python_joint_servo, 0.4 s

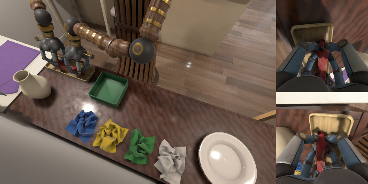R joints 94 71 -134 128 27 -55 -78, 464 -377 36, 39 5 -92, -66 71 -24, 16, tips 0 -18 175, 13 1 174, 2 18 176, -18 0 176. L joints 3 50 -102 102 27 -92 -33, 465 -203 40, 38 -4 -92, 67 70 25, 25, tips 0 19 176, 13 1 173, 5 -25 179, -26 4 179. Torso joints 452. Base. Camera 817 342 745, -44 -15 -88, -36 93 2
right.servo_j([1.649, 1.241, -2.340, 2.234, 0.472, -0.966, -1.365])
right.gripper.move(0.016)
right.move_thumb(0.000, -0.018, 0.175)
right.move_index(0.013, 0.001, 0.174)
right.move_middle(0.002, 0.018, 0.176)
right.move_ring(-0.018, 0.000, 0.176)
left.servo_j([0.055, 0.880, -1.774, 1.782, 0.465, -1.603, -0.573])
left.gripper.move(0.025)
left.move_thumb(0.000, 0.019, 0.176)
left.move_index(0.013, 0.001, 0.173)
left.move_middle(0.005, -0.025, 0.179)
left.move_ring(-0.026, 0.004, 0.179)
torso.move(0.452)
base.move(0.000, 0.000, 0.000)

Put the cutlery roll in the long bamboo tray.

right.servo_j([1.679, 1.226, -2.373, 2.228, 0.418, -0.936, -1.368])
right.gripper.move(0.001)
right.move_thumb(0.000, -0.014, 0.174)
right.move_index(0.008, 0.000, 0.171)
right.move_middle(0.000, 0.008, 0.171)
right.move_ring(-0.009, 0.000, 0.171)
left.servo_j([0.054, 0.868, -1.801, 1.782, 0.425, -1.599, -0.538])
left.gripper.move(0.010)
left.move_thumb(0.000, 0.017, 0.174)
left.move_index(0.010, 0.000, 0.171)
left.move_middle(0.000, -0.009, 0.171)
left.move_ring(-0.010, 0.000, 0.171)
